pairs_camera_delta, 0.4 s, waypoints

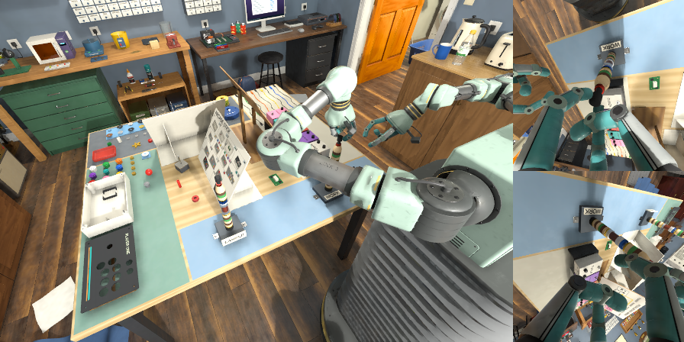R 452 -116 941, -62 56 55, -79 -44 -43, 50, tips 0 28 103, 31 17 147, -31 17 147. L 301 -124 877, 25 57 78, -73 65 -24, 28, tips 0 -28 102, 17 -9 148, -16 -9 148. Base. Camera 857, -5 -71 -70

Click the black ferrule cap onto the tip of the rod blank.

R: position x=+0 y=+0 z=+0 rotation rx=+0.0 ry=+0.0 rz=+0.0 grip=-1 thumb thumb_x=+0 thumb_y=+0 thumb_z=+0 index index_x=+0 index_y=+0 index_z=+1 middle middle_x=+0 middle_y=+0 middle_z=+0 | L: position x=+0 y=-1 z=-2 grip=-17 thumb thumb_x=+0 thumb_y=+0 thumb_z=+0 index index_x=-7 index_y=+3 index_z=-2 middle middle_x=+6 middle_y=+3 middle_z=-2 | base forward=+0 left=+0 turn_left=+0.0
